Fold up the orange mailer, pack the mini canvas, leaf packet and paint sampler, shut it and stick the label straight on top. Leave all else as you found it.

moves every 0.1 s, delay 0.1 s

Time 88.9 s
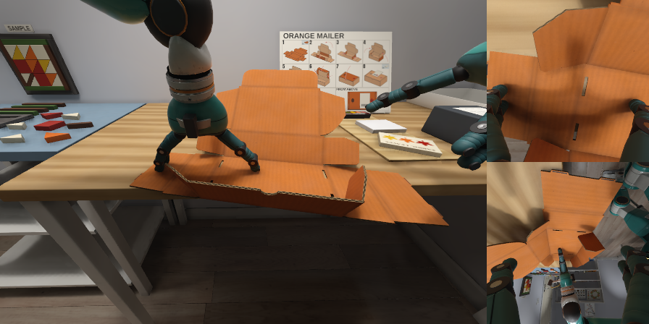C532 R559522306429570501499500400126t500417641i512582642m488581642e631445247 L483548320499598521600502495126t500593633i512411637m488409635e418456293 E500532

L477503497500491501500i500497498m500498499
L478503497500491501500t500499501
L486503498500494500500t500499501
R500500500 Li500499499m500499500
hold
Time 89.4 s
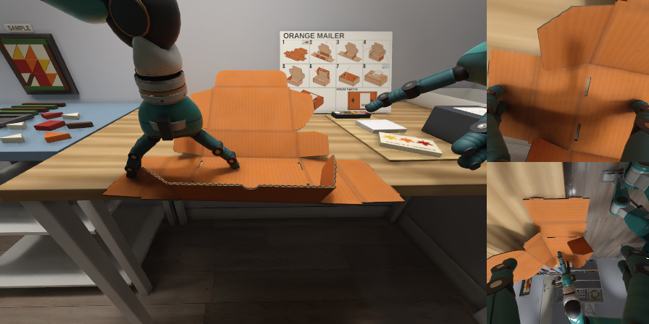C532 R559522306429570501499500400126t500417641i512582642m488581642e631445247 L473548319496598521600502509126t500596631i512407635m488407634e411456290 E500532

hold
R492517508500500502500 L496502498500498501500t500499501e501497500
R485534515500499504500 L493502496500497501500
R482540518500499505500 L493503495499497500500
R481536516500500504500 L493502495499497500500
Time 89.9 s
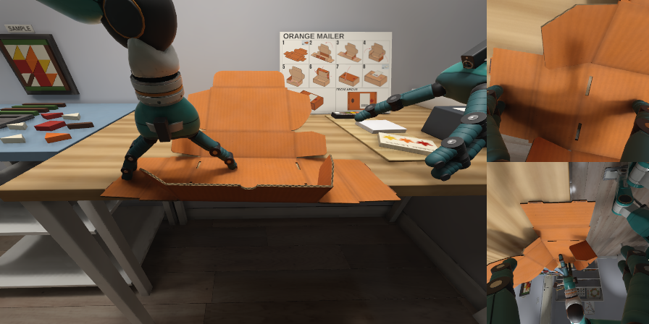C532 R556530309427568500500500400126t500417641i512582642m488582642e629449254 L472548318496598521599502512126t500597631i512407634m488406634e410455290 E500532

R479527511500500503500 L492502495500497501500t500498501
R476517506 L492502495500497501500
R475511503 L495504497
R478509501 L498506499
R487506500 L500507500t500496503m500502501
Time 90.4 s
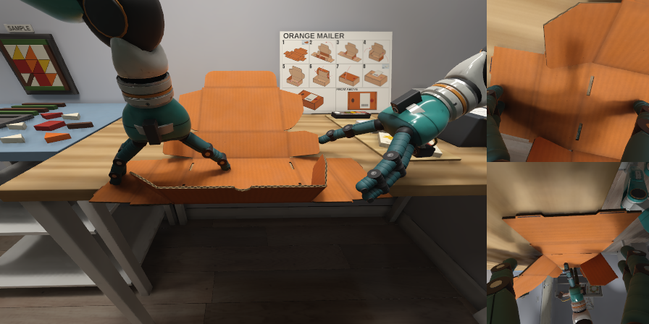C532 R543543314423564500500500400126t500417641i512582642m488582642e623460265 L469548316495598520599502516126t500597630i512407634m488405633e408455289 E500532

L500509500t500494504i500502501m500504502
Lt500493505i500503502m500505503
Li500503502m500506504
hold
hold
Lt500494504i500501500m500505503
